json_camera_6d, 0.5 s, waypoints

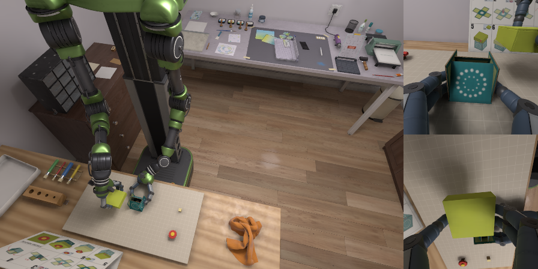R -422 306 1039, 9 61 78, 27 -77 57, 72, tips 0 -44 145, 12 45 146, -12 45 146. L -327 339 1116, -22 90 -37, -97 -16 18, 63, tips 0 41 145, 12 -39 147, -12 -39 147. Base. Camera 1940, 0 -59 -81
{"right": {"position": [-0.422, 0.306, 1.039], "rotation": [-0.958, -0.160, 0.238, 0.272, -0.772, 0.574], "gripper": 0.072, "thumb": [0.000, -0.044, 0.145], "index": [0.012, 0.045, 0.146], "middle": [-0.012, 0.045, 0.146]}, "left": {"position": [-0.327, 0.339, 1.116], "rotation": [-0.104, -0.395, -0.913, -0.970, -0.161, 0.180], "gripper": 0.063, "thumb": [0.000, 0.041, 0.145], "index": [0.012, -0.039, 0.147], "middle": [-0.012, -0.039, 0.147]}, "base": [0.000, 0.000, 0.000]}

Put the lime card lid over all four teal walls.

{"right": {"position": [-0.333, 0.306, 1.045], "rotation": [-0.958, -0.157, 0.240, 0.271, -0.774, 0.572], "gripper": 0.057, "thumb": [0.000, -0.036, 0.144], "index": [0.012, 0.038, 0.146], "middle": [-0.012, 0.038, 0.146]}, "left": {"position": [-0.327, 0.339, 1.116], "rotation": [-0.103, -0.395, -0.913, -0.970, -0.162, 0.180], "gripper": 0.048, "thumb": [0.000, 0.033, 0.145], "index": [0.012, -0.029, 0.146], "middle": [-0.012, -0.033, 0.146]}, "base": [0.000, 0.000, 0.000]}
